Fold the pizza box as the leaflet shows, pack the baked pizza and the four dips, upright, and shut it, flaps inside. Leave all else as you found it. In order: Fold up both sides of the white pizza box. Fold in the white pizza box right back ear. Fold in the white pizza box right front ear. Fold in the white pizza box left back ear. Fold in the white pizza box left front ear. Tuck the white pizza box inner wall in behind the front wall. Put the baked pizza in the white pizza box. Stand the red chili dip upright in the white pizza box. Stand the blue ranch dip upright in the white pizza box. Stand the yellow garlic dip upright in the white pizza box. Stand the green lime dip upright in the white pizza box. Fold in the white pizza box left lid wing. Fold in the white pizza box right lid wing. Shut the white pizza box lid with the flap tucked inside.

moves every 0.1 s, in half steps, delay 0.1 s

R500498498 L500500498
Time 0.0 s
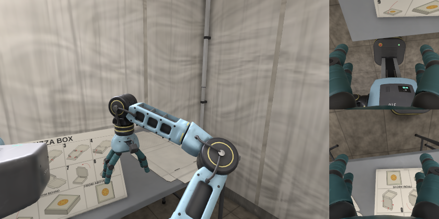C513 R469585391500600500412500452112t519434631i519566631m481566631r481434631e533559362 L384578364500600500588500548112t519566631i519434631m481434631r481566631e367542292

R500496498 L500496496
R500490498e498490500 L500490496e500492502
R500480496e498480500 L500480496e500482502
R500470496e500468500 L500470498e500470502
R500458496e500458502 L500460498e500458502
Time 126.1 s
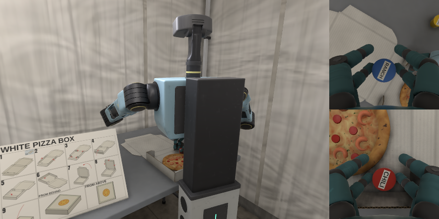C513 R526628526462588473443500582047t519468631i519531631m481528630r481472631e619577513 L503595552520589542590500457032t518524631i519476631m481475631r481524631e434563483

hold
Rm500502500r500497500
hold
hold
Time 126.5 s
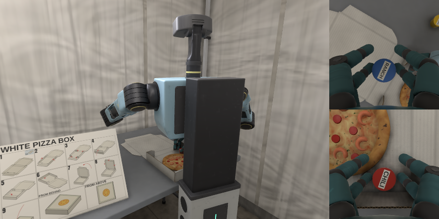C513 R526628526462588473443500582047t519468631i519531631m481531631r481469631e619577513 L503595552520589542590500457032t518524631i519476631m481475631r481524631e434563483

Lr500476492
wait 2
R500468498 Lm500524492
R500434498
R500410498
R500408496
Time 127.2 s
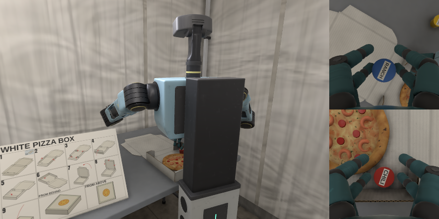C513 R526622526462588474443500582047t519468631i519531631m481531631r481468631e619576514 L503595552520589542590500457032t518524631i519476631m481476631r481524631e434563483

R500432498
Lr500476491
R500486498
hold
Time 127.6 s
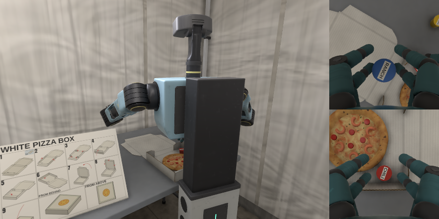C513 R526612526462589474443500582047t519468631i519531631m481531631r481468631e619573517 L503595552520589542590500457032t518524631i519476631m481476631r481524631e434563483

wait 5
R498500498 Lm500524491
hold
Lr500475491
hold
Lm500525491
hold
hold
B500499500
B499497500
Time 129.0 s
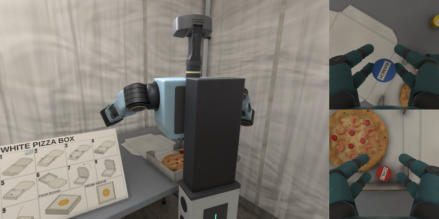C513 R526612526462588473443500582047t519468631i519531631m481531631r481468631e619573517 L503595552520589542590500457032t518524631i519476631m481476631r481524631e434563483

B499495500
B499494500
B499493500
Lr500475490 B499491500
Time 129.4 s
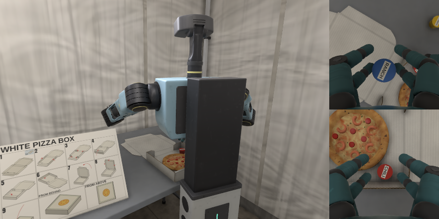C513 R528612526462588473443500582047t519468631i519531631m481531631r481468631e621573517 L505595552520589542590500457032t518524631i519476631m481476631r481524631e436563483

B499490500
B498490500
B498490500
B498490500
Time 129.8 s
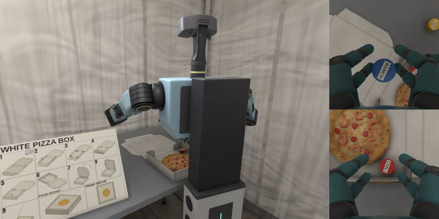C513 R532612527462588473443500582047t519468631i519531631m481531631r481468631e625573518 L509595553520589542590500457032t518524631i519476631m481476631r481524631e440563484

B499490500
B499491500
B499491500
Lm500526491 B498492500
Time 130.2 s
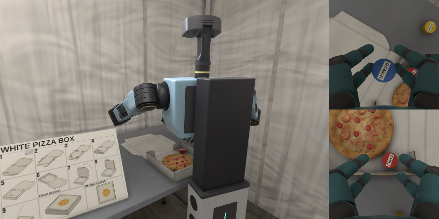C513 R536612528462588473443500582047t519468631i519531631m481531631r481468631e629573519 L513595554520589542590500457032t518524631i519476631m481476631r481524631e444563485

B499493500
B499495500
B499496500
hold
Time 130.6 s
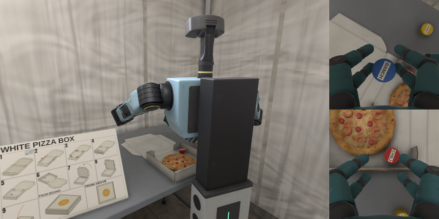C513 R539612528462588473443500582047t519468631i519531631m481531631r481468631e632573519 L517595555520589542590500457032t518524631i519476631m481476631r481524631e447563485

B500499500
Lr500474490 B500499500
B500497500
Lm500526490 B499496500
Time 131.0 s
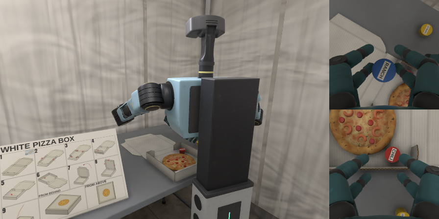C513 R540612529462588473443500582047t519468631i519531631m481531631r481468631e633573519 L517595555520589542590500457032t518524631i519476631m481476631r481524631e448563485

B499494500
B499493500
B499492500
B498491500
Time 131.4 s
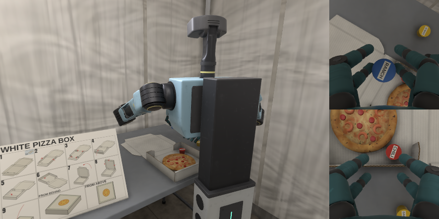C513 R542612529462588473443500582047t519468631i519531631m481531631r481468631e635573520 L519595555520589542590500457032t518524631i519476631m481476631r481524631e450563486

B498490500
B499490500
B499490500
B498490500
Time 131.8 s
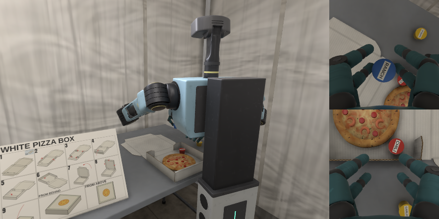C513 R546612530462588473443500582047t519468631i519531631m481531631r481468631e639573521 L524595556520589542590500457032t518524631i519476631m481476631r481524631e454563486

B498490500
Lm500527490 B499491500
B499492500
B499493500
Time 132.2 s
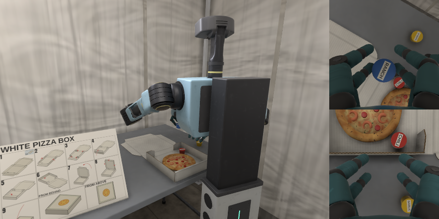C513 R550612531462588473443500582047t519468631i519531631m481531631r481468631e643573521 L528595557520589542590500457032t518524631i519476631m481476631r481524631e458563487

B499494500
B499496500
B499497500
hold
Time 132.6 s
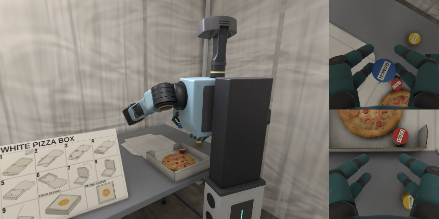C513 R553612531462588473443500582047t519468631i519531631m481531631r481468631e646573522 L530595557520589542590500457032t518524631i519476631m481476631r481524631e461563488

Lm500527489
B500498500
B500496500
B499494500
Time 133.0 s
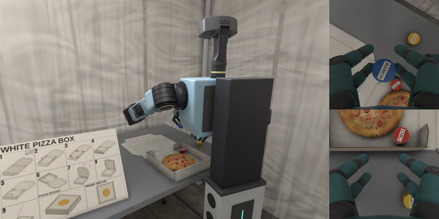C513 R553612531462589473443500582047t519468631i519531631m481531631r481468631e647573522 L531595557520589542590500457032t518524631i519476631m481476631r481524631e462563488

B499493500
B499492500
B498491500
B498490500
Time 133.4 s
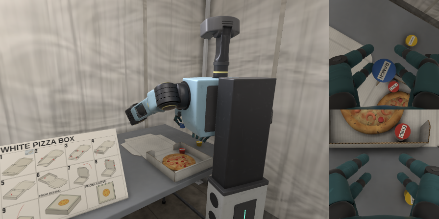C513 R556612532462588473443500582047t519468631i519531631m481531631r481468631e649573523 L534595558520589542590500457032t518524631i519476631m481476631r481524631e465563488

B498490500
B499490499
B499490499
B499491500
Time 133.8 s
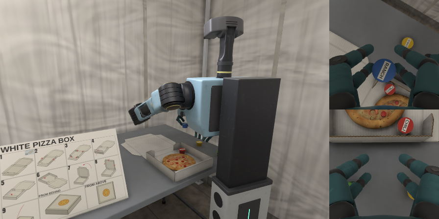C513 R561612532462588474443500582047t519468631i519531631m481531631r481468631e654573523 L538595559520589542590500457032t518524631i519476631m481476631r481524631e469563489

B498492501
B498493500
Lr500473490 B499494500
B500495500
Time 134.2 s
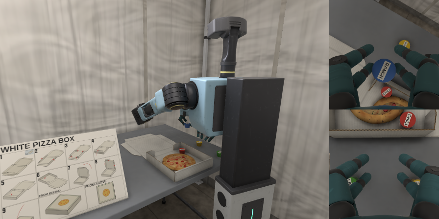C513 R564612533462588473443500582047t519468631i519531631m481531631r481468631e657573524 L542595559520589542590500457032t518524631i519476631m481476631r481524631e472563490

hold
hold
B499499501
Lm500528489 B498498502
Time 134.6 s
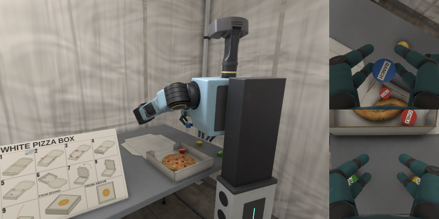C513 R566612534462588473443500582047t519468631i519531631m481531631r481468631e659573524 L543595560520589542590500457032t518524631i519476631m481476631r481524631e474563490

B497498503
B496497505
B495495507
B494494508
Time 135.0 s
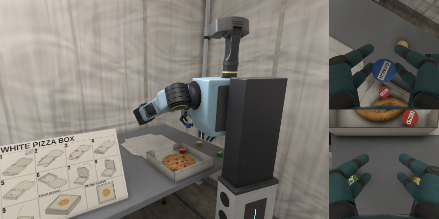C513 R566612533462588473442500582047t519468631i519531631m481531631r481468631e659573524 L543595559519589542591500458032t518524631i519476631m481476631r481524631e475563488

B494494509
B493494509
B493493510
B493493510
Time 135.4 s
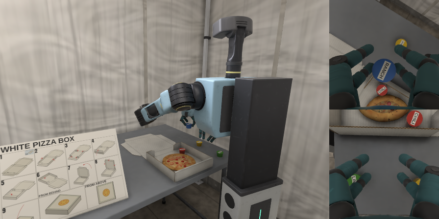C513 R567612531463588472440500580047t519468631i519531631m481531631r481468631e660573525 L544595556518589542592500460032t518524631i519476631m481476631r481524631e477563484

B492493510
B492493510
Lr500473489 B493493510
B494494509
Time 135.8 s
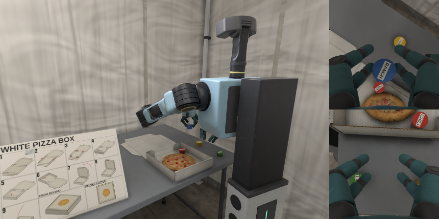C513 R569612529464588471438500578047t519468631i519531631m481531631r481468631e662573525 L544595553517589543593500463032t518524631i519476631m481476631r481524631e480563479

B494494508
B495495507
B496496506
B497497504
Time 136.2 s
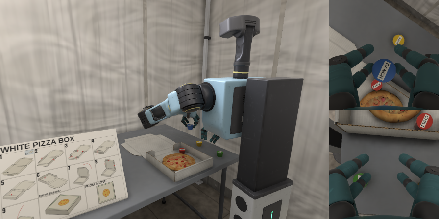C513 R570612527464588470436500577047t519468631i519531631m481531631r481468631e663573526 L545595551516589543594500465032t518524631i519476631m481476631r481524631e482563475

B498498503
hold
B499500501
Lr500472489 B498499502
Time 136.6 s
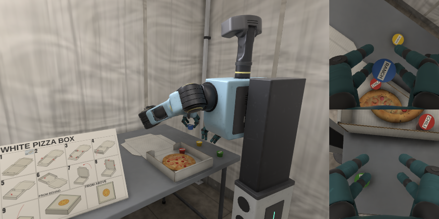C513 R570612526464588470435500576047t519468631i519531631m481531631r481468631e664573526 L545595550515589544594500466032t518524631i519476631m481476631r481524631e483563474

B497498503
B497496505
L502498498 B496495506
B495495508
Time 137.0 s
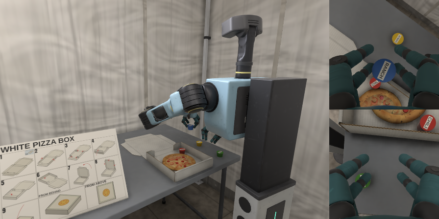C513 R570612525465589470434500576047t519468631i519531631m481531631r481468631e664573527 L545595549515589544594500467032t518524631i519476631m481476631r481524631e484563472

B494494509
B493494509
B492493510
Lm500528488 B492493510
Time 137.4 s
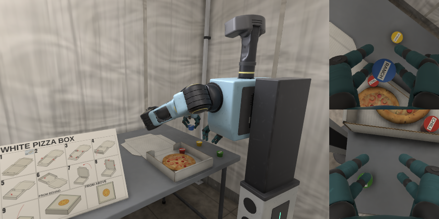C513 R572612524466588469433500574047t519468631i519531631m481531631r481468631e665573527 L546595547514589544595500469032t518524631i519476631m481476631r481524631e487563469

B493493510
B493493510
B493493510
B493493509
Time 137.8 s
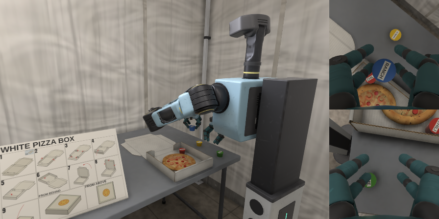C513 R573612522467588468430500572047t519468631i519531631m481531631r481468631e667573528 L547595544513589545596500472032t518524631i519476631m481476631r481524631e490563464

B494494508
B494495508
B495496507
B496497505
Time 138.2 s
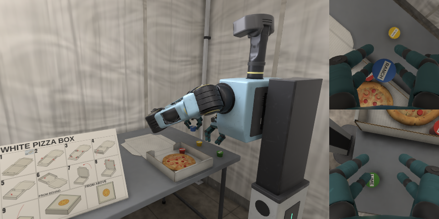C513 R575612520467588467429500570047t519468631i519531631m481531631r481468631e668573529 L548595542511589545597500475032t518524631i519476631m481476631r481524631e493563460

B498498503
hold
Lm500528489 B499499501
B498498502
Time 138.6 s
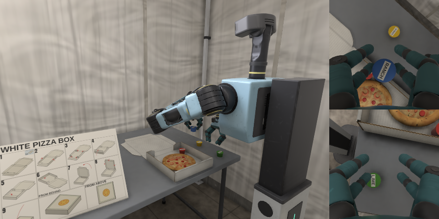C513 R575612519468588466428500569047t519468631i519531631m481531631r481468631e668573529 L548595541511589545597500476032t518524631i519476631m481476631r481524631e494563459

B497497504
B496496506
B494495508
B493494509
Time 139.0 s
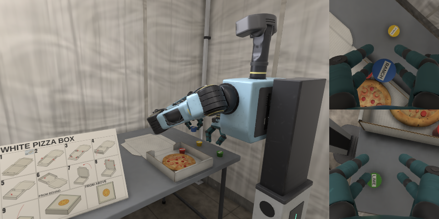C513 R576612519468588466427500568047t519468631i519531631m481531631r481468631e669573529 L548595540511589545597500477032t518524631i519476631m481476631r481524631e495563457

Lr500471488 B493493510
B494493510
B494494509
B494495507
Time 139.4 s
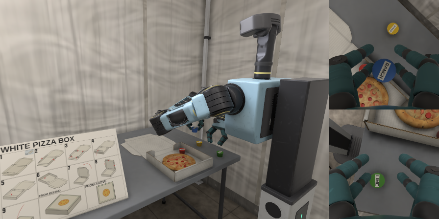C513 R578612517469588465425500566047t519468631i519531631m481531631r481468631e670573530 L549595537509589545598500480032t518524631i519476631m481476631r481524631e499563453

B496496505
B498498504
hold
hold
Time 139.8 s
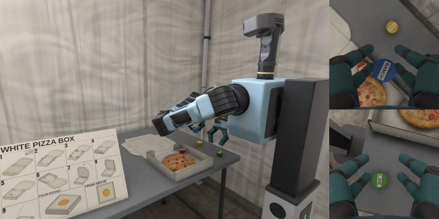C513 R579612516470588465424500565047t519468631i519531631m481531631r481468631e671573531 L550594535508589546598500481032t518524631i519476631m481476631r481524631e501563451

hold
hold
hold
R508500501500508500500t500495500i500506500m500506500r500495500 L459510476500516500500
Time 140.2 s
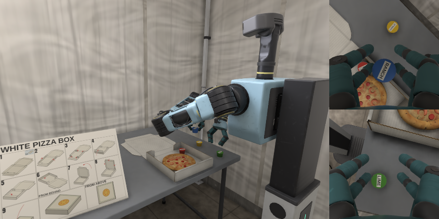C513 R578612516470588465424500565047t519468631i519531631m481531631r481468631e670573531 L550595535508589545598500482032t518524631i519476631m481476631r481524631e501563450

R515500505500518500500 L415520454498532500500
R519500506500526500500 L381528435498546500500
R519500504500528500500t500498500 L368530429498550500500
R521500506500528500500 L368530429498550502500
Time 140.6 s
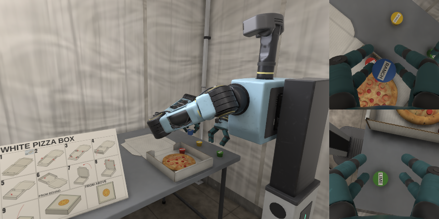C513 R580612517467588467429500571056t519464631i519536631m481536631r481464631e674572530 L540597530514589543595500468032t518524631i519476631m481476631r481524631e495563441

R521500506500526500500 L369532431498550502500
R519500504500520500500 L371534432498550500500
R512500503500514502500 L373538432500550500500e479476432
L373542432502548498500
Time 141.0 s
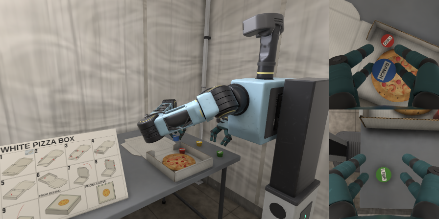C513 R583612518462588472441500580057t519463631i519537631m481537631r481464631e680569528 L518603518526590536582500442032t518524631i519476631m481476631r481524631e488559424

L379544436504546498500
L398554446504540498500
L421564458504530500500
L455578472502520500500
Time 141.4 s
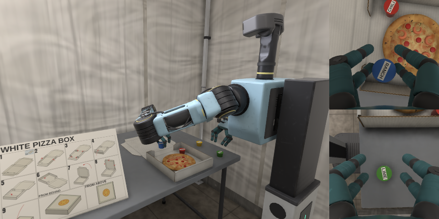C513 R584612518461588474443499582057t519463631i519537631m481537631r481464631e681569528 L498610508536589529564499423032t518524631i519476631m481476631r481524631e486557416

L479584486
L493578495
L500562498r500470488
L502538498m500529489
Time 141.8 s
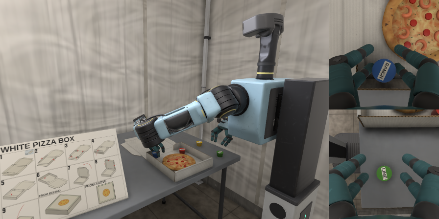C513 R584612518461588473443500582057t519463631i519537631m481537631r481464631e681569528 L492623505540588527557500417032t518524631i519476631m481476631r481524631e488561417

hold
hold
hold
hold
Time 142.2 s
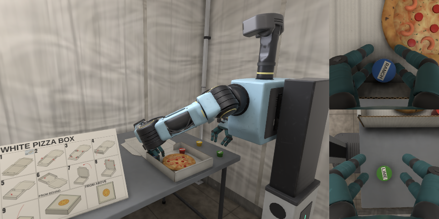C513 R584612518461588473443500582057t519463631i519537631m481537631r481464631e681569528 L493628505539588527557500418032t518524631i519476631m481476631r481524631e489563417

hold
hold
R502500500 L502498500
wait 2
R502498500 Lt500508500i500493500m500521491r500478490
Lm500520492r500479491
Lm500519492r500480491
Lm500518493r500482492
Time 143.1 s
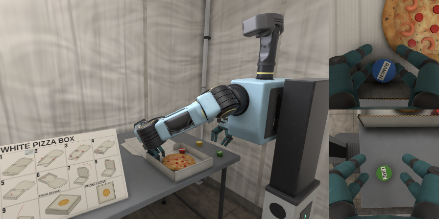C513 R584612518461588473443500582057t519463631i519537631m481537631r481464631e681568528 L493628505539588527557500418041t518529631i519472631m481475631r481524631e489563417

Lm500517494r500483493
Lm500516494r500484494
Lm500514495r500485495
Lm500513495r500487496
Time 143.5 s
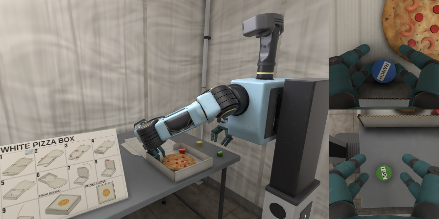C513 R584612518461588473443500582057t519463631i519537631m481537631r481464631e681568528 L493628505539588527557500418046t518532631i519469631m481475630r481524629e489563417

Lm500512496r500488496
Lm500511497r500489497
Lm500510498r500490498
Lm500509498r500491498
Lm500507498r500493498
Lm500506499r500494499
Lm500505499r500495499
Lm500504500r500496500
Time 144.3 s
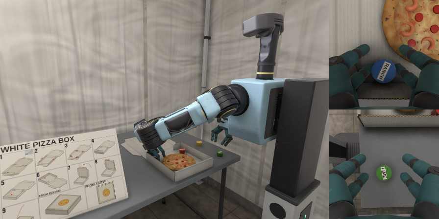C513 R584612518461588473443500582057t519463631i519537631m481537631r481464631e681568528 L493628505539588527557500418046t518532631i519469631m481475630r481525630e489563417

Lm500503500r500497500
Lm500502500r500498500
Lm500501500r500499500
Lm500501500r500500501
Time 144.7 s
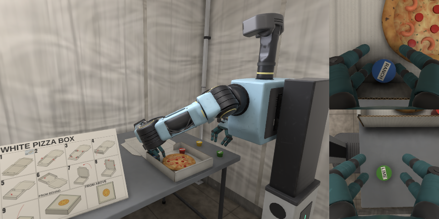C513 R584612518461588473443500582057t519463631i519537631m481537631r481464631e681568528 L493628505539588527557500418046t518532631i519469631m481474630r481526630e489563417

Lm500499500r500501500
Lm500498500r500502500
Lm500497500r500502500
Lm500497500r500503500
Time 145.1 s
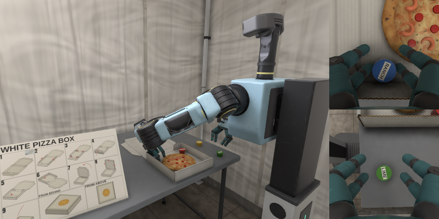C513 R584612518461588473443500582057t519463631i519537631m481537631r481464631e681568528 L493628505539588527557500418046t518532631i519469631m481473631r481528631e489563417

Lm500497500r500503500
Lm500497500r500503500
hold
hold
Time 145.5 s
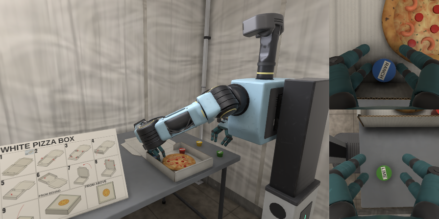C513 R584612518461588473443500582057t519463631i519537631m481537631r481464631e681568528 L493628505539588527557500418046t518532631i519469631m481470631r481530631e489563417

hold
L502468500
L502434500
L502408500
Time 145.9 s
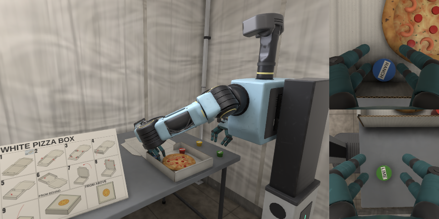C513 R584612519461588473443500582057t519463631i519537631m481537631r481464631e681568528 L493626505539588527557500418047t518532631i519469631m481469631r481531631e489563417

L502406498
L502432498e489472495
hold
hold
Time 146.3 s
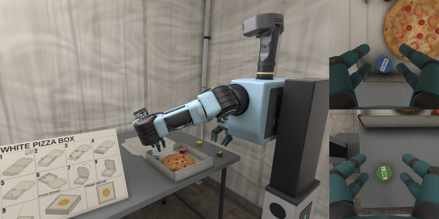C513 R584612518461588473443500582057t519463631i519537631m481537631r481464631e681568528 L493613505538588527557500418047t518532631i519469631m481469631r481531631e486558415

hold
hold
L537496527500494500500t500505500i500494500m500494500r500506500
L572494555500490500500
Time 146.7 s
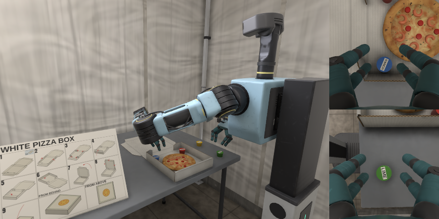C513 R584612518461588473443500582057t519463631i519537631m481537631r481464631e681568528 L493612505539588527557500418047t518532631i519469631m481469631r481531631e486557415

L600492577500486500500t500505500
L609492584500486500500
L611492586500486502500
L611494586500484502500
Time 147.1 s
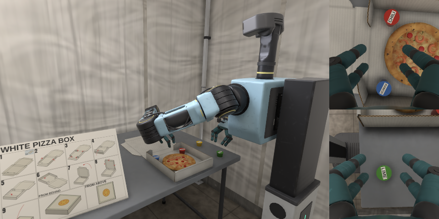C513 R584612519461588473443500582057t519463631i519537631m481537631r481464631e681568528 L508611517537588529563500422057t518537631i519464631m481464630r481537631e488560423

R502500498 L611496584500484500500
L611496584502484500500e537512589
L611498584502484500500
L611498586502484500500
